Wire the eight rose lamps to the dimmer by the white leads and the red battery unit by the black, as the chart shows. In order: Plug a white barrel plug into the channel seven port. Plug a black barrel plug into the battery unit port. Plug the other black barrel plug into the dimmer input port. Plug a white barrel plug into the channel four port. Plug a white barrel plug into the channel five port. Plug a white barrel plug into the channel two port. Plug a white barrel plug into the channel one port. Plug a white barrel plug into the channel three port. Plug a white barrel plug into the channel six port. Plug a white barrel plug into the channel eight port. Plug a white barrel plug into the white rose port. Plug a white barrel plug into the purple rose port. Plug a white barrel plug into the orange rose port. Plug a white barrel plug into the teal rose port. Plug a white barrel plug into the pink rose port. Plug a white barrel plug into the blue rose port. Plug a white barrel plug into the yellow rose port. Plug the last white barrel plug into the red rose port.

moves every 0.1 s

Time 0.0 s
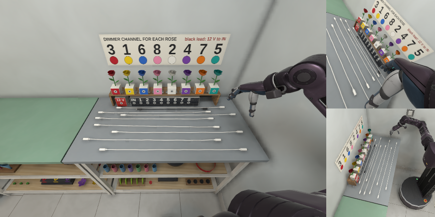C543 R571577339500600500461500592081t513490603i518589604m503590605r489590602l476588586e609564266

R499500500
Rm500499500
Ri498500500m500484499r500491501l500498501
Ri496500500m500463488r500464495l502480506
Ri496500500m501453468r502446473l505455497
Ri497500500m502464463r502456456l506448473
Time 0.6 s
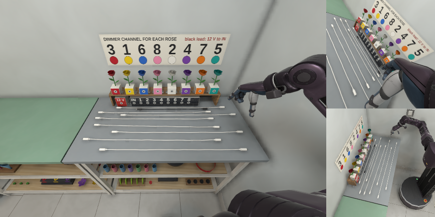C543 R571577339500600500461500592065t513490603i514589604m504545585r490543588l479554589e609564266

Rm501484473l504467460
Rm501496488l502489468
Rm500499494l500500488
Rm500500496r500500498l501500498
Rr500500498l500500498 B503503501
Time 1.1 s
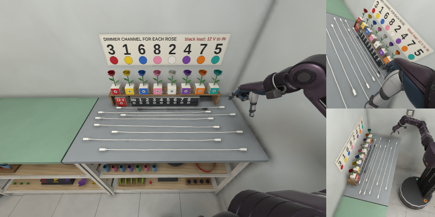C543 R571577339500600500461500592061t513489603i513589604m505537563r491533559l482532552e609564266

B510509502
Rr500500498 B519518504
B528527506
B536534508
Rr500501499 B541539510
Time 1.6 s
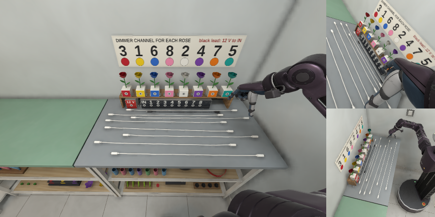C543 R570577339500600500461500592061t513489603i513589604m505537563r491533557l482532550e608563267

B544543511
B545544510
B545543510
B541539509
B535534508
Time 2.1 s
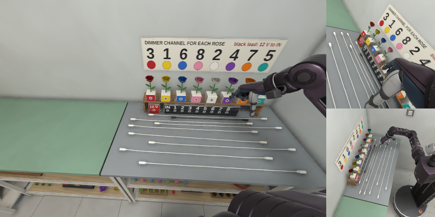C543 R571577339500600500461500592061t513489603i513589604m505537563r491534556l482532550e610564265

B528527507
B520518505
B511510502
hold
R501499497
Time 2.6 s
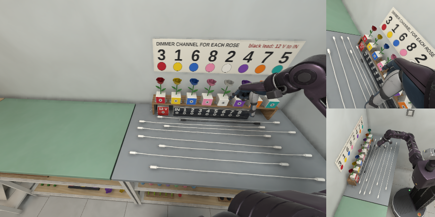C543 R571577339500600500461500592061t513489603i513589604m505537563r491534556l482532550e609564265

hold
hold
hold
hold
hold
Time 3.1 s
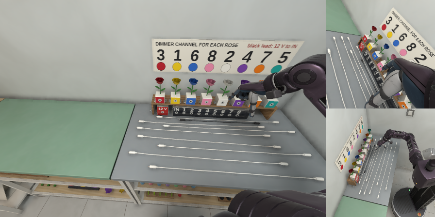C543 R571577339500600500461500592061t513489603i513589604m505537563r491534556l482532550e609564266

hold
R499503500
R498510500e500510499
R499518500e500517499
R499522500e500522499
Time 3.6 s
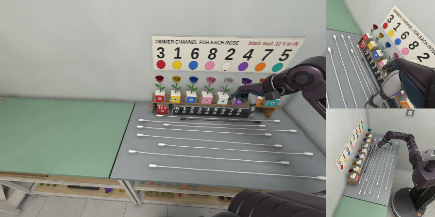C543 R571579339500600500461500592061t513489603i513589604m505537563r491534556l482532550e609563266

R499521500e500521499
R499514500e500518501
hold
hold
hold
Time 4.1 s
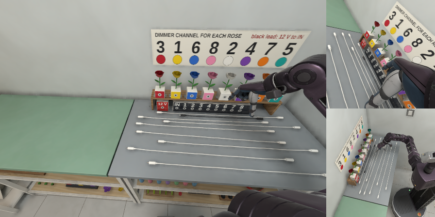C543 R571577339500600500461500592061t513489603i513589604m505537563r491534556l482532550e609564266

hold
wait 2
R498501500
R497503500499501501500
R496505501499503502500e499504502
R495507502498504502500e499507503
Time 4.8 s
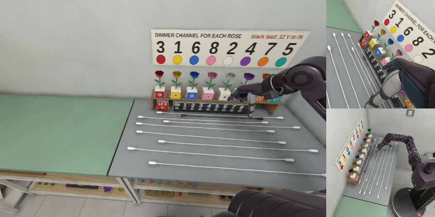C543 R570579339498600499463500593061t513489603i513589604m505537563r491534556l482532550e609564266

R493509502498504503500e498508504
R491511503497505504500e498509504
R489513503497506504500e497510505
R487515504497507505500e496510507
R484517505497508506500e496513506
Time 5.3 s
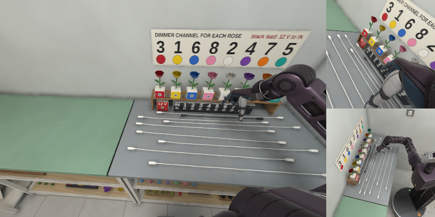C543 R565585341490599494473503596061t513489603i513589604m505537563r491534556l482532550e608568269

R482518505496509506500e495513509
R480517505496509506500e493513512
R477518506496509506500e493514512
R473518506496509507500e492515513
R471517506496508507500e491513515
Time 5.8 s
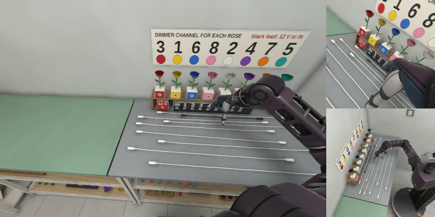C543 R553594343478597489487508599061t513489603i513589604m505537563r491534556l482532550e605575274

R468516506497508506500e490511517
R467514506497509506500e489511518
R465513506498509506500e488511519
R463512505498508506500e488510519
R463510504499508506500e487507520
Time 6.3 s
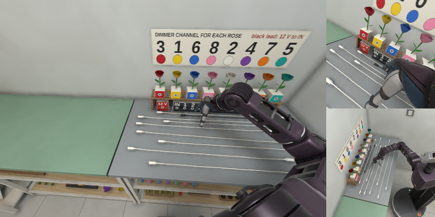C543 R536601346467594489501512599061t513489603i513589604m505537563r491534556l482532550e599579284

R464507503499508505500e487505520
R464506502500507505500e487502520
R465504502501507505500e487499520
R466503501502507505500e488496519
R469502501502506504500e488493519
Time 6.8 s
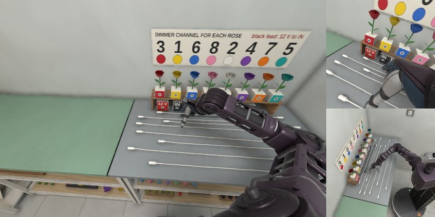C543 R519603348459591495513512598061t513489603i513589604m505537563r491534556l482532550e593580294

R472501500502506503500e490491518
R475500500503506503500e492489516
R478499499503506504500e493487514
R480499499504506504500e493487513
R483499499504506503500e494487512
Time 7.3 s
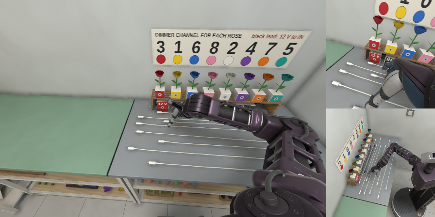C543 R508603349453588504523507597061t513489603i513589604m505537563r491534556l482532550e588575303

R486498499504505503500e493485511
R489497499503504502500e495487509
R491498499503504502500e495488508
R493498500503504502500e498489506
R495498500503504502500e498488505
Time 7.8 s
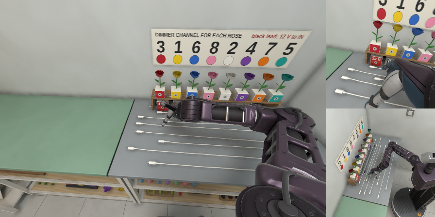C543 R503602349451586513530503595061t513489603i513589604m505537563r491534556l482532550e585569308

R496498500503503502500e498488504
R497498499503503502500e498491503
R498498499
R498498500501502501500e501496501
Re501495501
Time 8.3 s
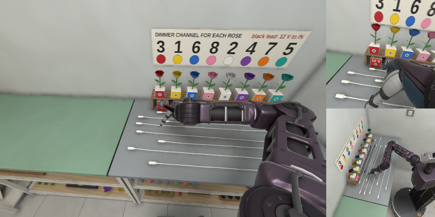C543 R502601350449584518534501594061t513489603i513589604m505537563r491534556l482532550e584565310

hold
hold
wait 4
R499500498
hold
R498499499501500500500
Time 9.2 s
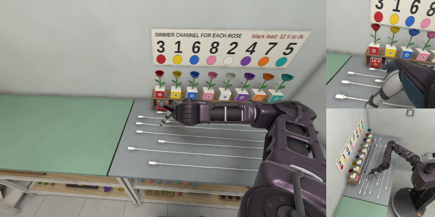C543 R502601349449584518534500594061t513489603i513589604m505537563r491534556l482532550e584564310

hold
hold
R499504502499503507500t500507501i500493501
R498509506498506513500t500511498i500489497
R498512508497508517500t500512495i500486491
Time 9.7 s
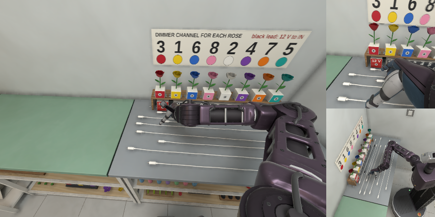C543 R502603351443580520537504593051t513496604i513581605m505537563r491534556l482532550e584565309

R497511508498508517500t500512489i500487487
R497511508498508517500t500511488i500490490
R497511508498508517500t501511491i501490495
R497511507498508517500t501511496i501490499
R497512508497508516500t501510499i501489500
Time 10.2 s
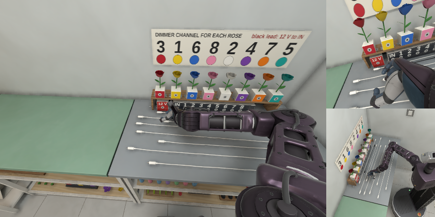C543 R500608355426563525546519587026t514512591i514564592m505537563r491534556l482532550e586570306

R495514511496511509500t500506500i500498499e492509505
R493516513495513501500t500509497i501492496m500500498r500500498l500501498e480509514
R491517515494515495500t500504500i500497500m501500500r500500499l500501500e473512518
R491517517493516494500t500501499i501492498m500500499l500500499e470513518
R493516518492517493500t501509497i503486495m500500498r500500498l501500498
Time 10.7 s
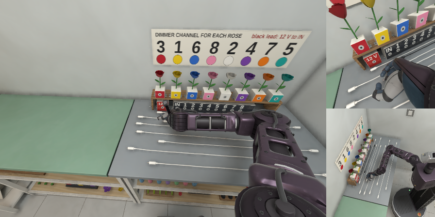C543 R497616363430561537564529571009t514523590i515554591m505537562r491534555l482533550e576576312

R494515519492516493500t501500500i500500501m500500501r500500501l501500500
R495514520492516493500t501506498i500497499m500499500r500500499l501500500e468498518
R495513521492516494500t500496502i498509504m500500502r500500502l500500502e466481522
R497511522493516493500r500500501e463471523
R498509523493516493500i499506502e463474519
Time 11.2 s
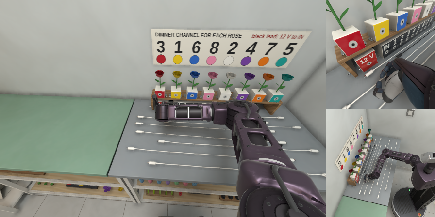C543 R495624374449573545583530547007t515526590i515553591m505537562r492534555l482533550e559572322

R499509523493516493500e461481515
R499508521493515494500e463487511
R499504514495510496500e475492506
R499501505498504498500
R500499499
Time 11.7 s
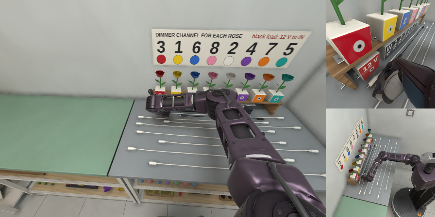C543 R496628382464581546593526526009t515524590i515555591m505537563r492534556l482533550e546566327

hold
hold
hold
R496503507
R494507514
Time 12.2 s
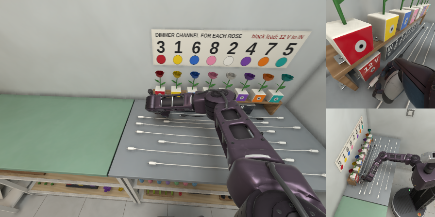C543 R495628383464581546593526526009t515524590i515555591m505537563r492534556l482533550e545566327

R493509515
R494509513
R496508507
R498508503
hold
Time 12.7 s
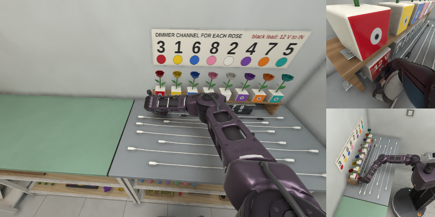C543 R493634389464581546593526526009t515524590i515555591m505537563r492534556l482533550e539570327

R500502499
R500500494
R499499490
R499499487
R499499487
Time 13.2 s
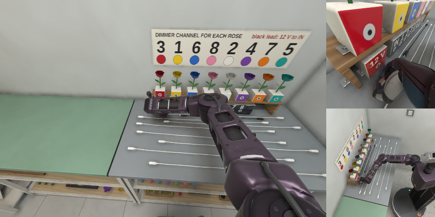C543 R493634386464581547593526527009t515524590i515555591m505537563r492534556l482533550e540570327

R499500487
R498499488
R500493491e505492501
R502488495500498499500e507491501
R503488497502492498500e513490500
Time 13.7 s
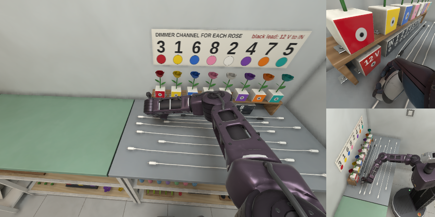C543 R493631382464581546593525528009t515524590i515555591m505537563r492534556l482533550e543568327

R504493497503485497500
R505497497505482496500
R505499496505481496500
R505499495505481496500
R505499496504481495500
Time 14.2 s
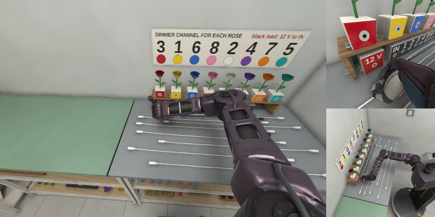C543 R496630380456581540580516557009t515524590i515555591m505537563r492534556l482533550e552566326

R505499496504481495500
R505499496505481496500
R505499496505481496500e518495495
R505499496504481496500e517493495
R505499497504481496500
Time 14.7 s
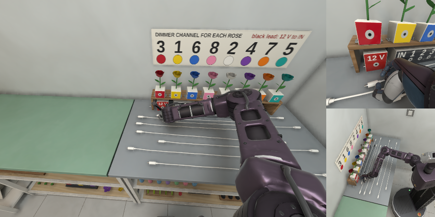C543 R498630379451582530558505581009t515524590i515555591m505537563r492534556l482533550e561564323

R506499497505481496500
R505499496505481496500
R505499496504481496500
R505499496504481496500
R504499497504483496500
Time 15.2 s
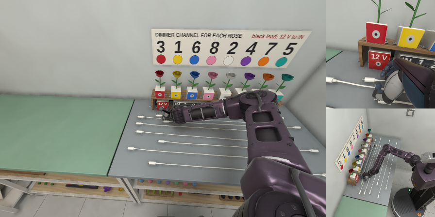C543 R500630377448583521531496595009t515524590i515555591m505537563r492534556l482533550e569563320

R502499497503489498500
R501499499
hold
R500499500500500500500
hold
hold
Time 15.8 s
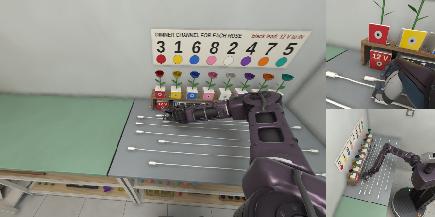C543 R501630377448584517522493597009t515524590i515555591m505537563r492534556l482533550e571562319

R492503505498506501500e487498507
R485507510496511501500e475501512
R482509512495513501500
R486511509496511501500
R492511506498507501500
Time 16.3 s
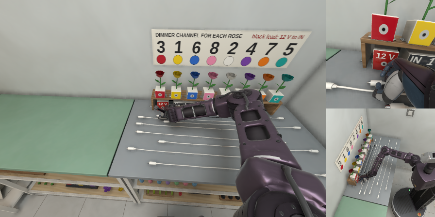C543 R495634381449584520537500593009t515524590i515555591m505537563r492534556l482533550e562564323

R496510502
R499506500
R499502499
hold
hold
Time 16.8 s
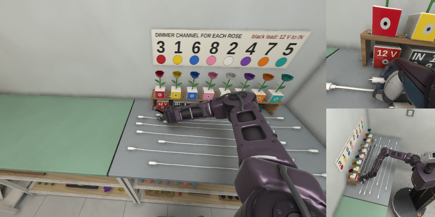C543 R495636382449584521538500592010t515524590i515555591m505537563r492534556l482533550e559566324

hold
hold
R499501499
hold
hold
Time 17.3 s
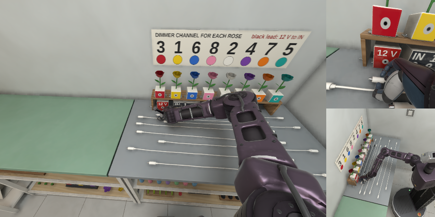C543 R495636382450584521538500592009t515524590i515555591m505537563r492534556l482533550e559566324

Rt500505500i500495500
hold
R499501500
Ri501496500
Rt500502498i501496498
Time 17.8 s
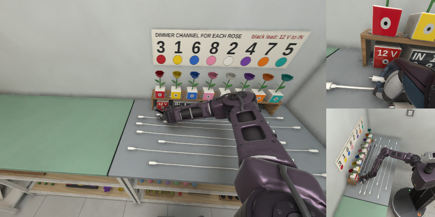C543 R495636382450584521538500592004t515527591i515551592m505537562r492534556l482533550e559566324

Rt501511494i503487493m500500498r500500498l500500498
Rt502520488i504480486m500500497
R499501499t503522486i505480485r500500497l501500498
Rm500500497l501501498
Rt502521488i504482488r500500498
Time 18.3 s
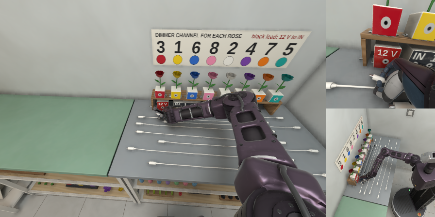C543 R495636382450584521538500592000t515529589i516547590m505537559r492534553l482533548e559566324

Rt502519489m500500497r500500498l500500498
Ri504483489r500500498l500500498
Rt502517490i504484490m500500497r500500498
Rt501516491i503485491r500500498l500500498
R500499499t501515492i503486492m500500498r500500498
R502490496500501500500t501514493i503487493m500500498r500501498l500501498
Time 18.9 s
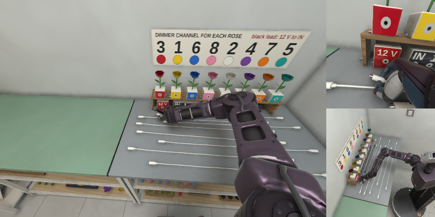C543 R495636382449584521538500592001t515529590i516548591m505537555r492534549l482534544e559566324

R506480492499503500500t501513494m500501498
R514472482498508502500t501509496i502491495r500501499e521483494
R524471473497512503500t500507497i501493497r500501499l500501499e530482489
R535474470495515504500t501508496i502492496e535486484
R544479472495517504500t501509496i502491496r500501499e541489478
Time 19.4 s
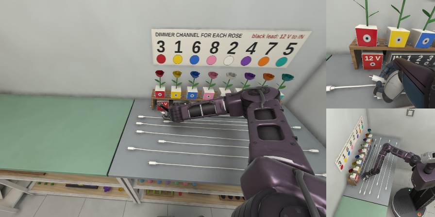C543 R504624373450583525552505585002t515528590i515548592m505538553r492535547l482535543e571559319

R550485477495517504500t501510495i502490494e542491474
R554490481495517504500t501511495i501489494
R556493484494517504500
R557495486494518504500i501490494r499501500
R557496488495518505500t501510495
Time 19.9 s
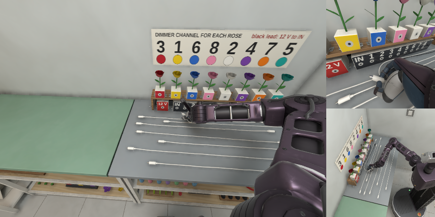C543 R528620364452582531571516568002t515529590i515548592m505538553r492536547l482535542e590557304

R557497490495517504500
R557499492495517504500
R557500495495518504500
R557502497494519504500
R557503500494519504500
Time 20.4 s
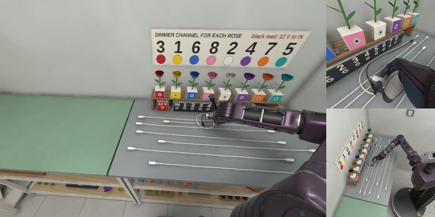C543 R560619361457581539588528538002t515529590i515548592m505538553r491536547l481535542e602557288

R557505502495518504500
R557506503495518504500
R555508507495518505500
R552511512495518504500
R544516521495518504500
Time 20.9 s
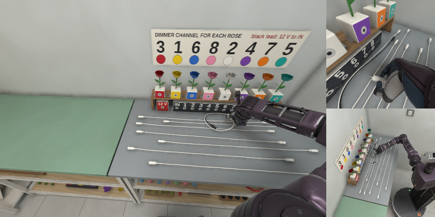C543 R589623364463582544592538506002t515529590i515548592m505538553r491536547l481535542e604557282

R534518528495517503500
R521515530496512502500
R511511526498507501500e481502532
R504505516e488500520
hold
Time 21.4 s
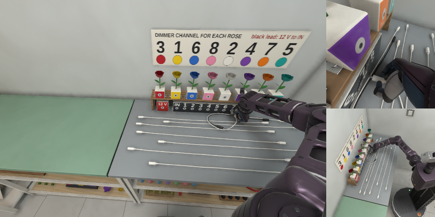C543 R600630376467583546590543488002t515529590i515548592m505538553r491536547l481535542e597558295

hold
hold
hold
hold
hold
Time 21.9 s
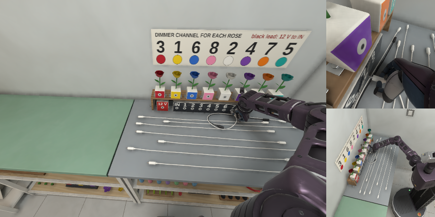C543 R600630376468583546590542488002t515529590i515548592m505538553r491536547l481535542e597558296

hold
hold
hold
hold
hold
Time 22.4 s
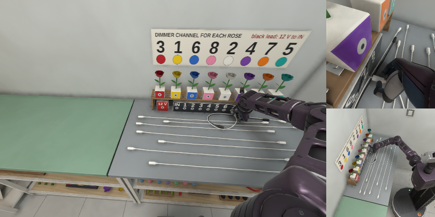C543 R600630376468583546590542488002t515529590i515548592m505538553r491536547l481535542e597558296

hold
hold
hold
hold
hold
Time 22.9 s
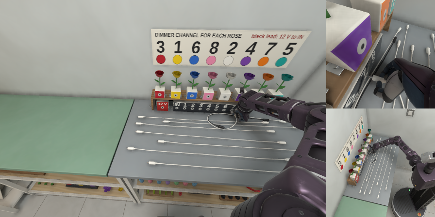C543 R600630376468583546590542488002t515529590i515548592m505538553r491536547l481535542e597558296

R497502501496507500500
R496504502493513500500
R496503503494511500500
R497501503
R499500502
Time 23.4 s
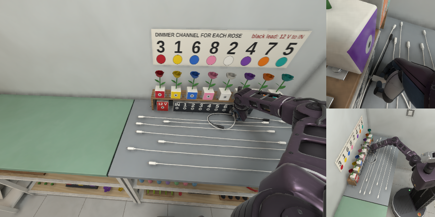C543 R599631377473586544587541474002t515529590i515548592m505538553r491536547l481535542e593558301

R499499503
hold
R499498502
R500498502
R500497502i502489493
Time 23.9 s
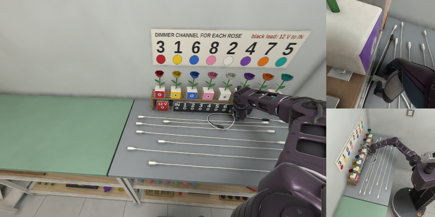C543 R599631378473586544587541474002t514529590i515548592m505538553r491536547l481535542e592558303

hold
hold
hold
R498499500t503512495i499488493
hold
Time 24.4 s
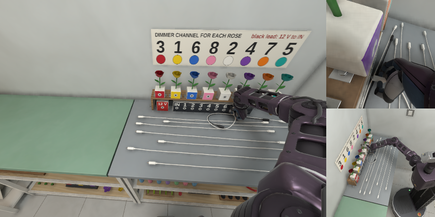C543 R599631379473586544587541474000t513529590i519547591m505538553r491536547l481535542e591558303

Rt504511495
Rt504511495i501489493
hold
Rt503511495i501490494
Ri502490495
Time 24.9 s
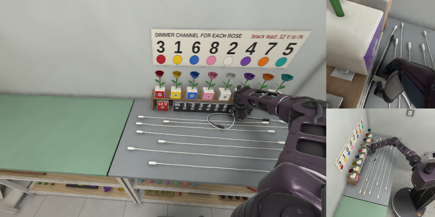C543 R599631379473586544587541474002t514528590i517547591m505538553r491536547l481535542e592558303

Rt504514493i502487492l500500501
Rt505521487i500481484m500500501
R497499501t505523485i501479482
R498499502t505520488i504481486m500500499l501500500
R498499505t505516492i503486491r500500499l500500499
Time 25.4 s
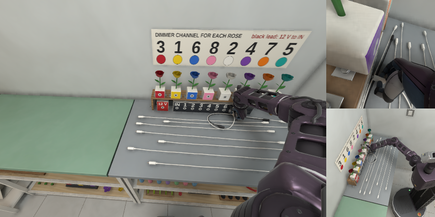C543 R599631379473586544587541474001t514529590i516547591m505538553r491536547l481536543e591558303

R498499507t504512494i502488493
R498500508t505515492i503486492
R498500509t505517491i503484490
R498500509t506519489i504482487l501500500
Rt507521487i505480485m500500501
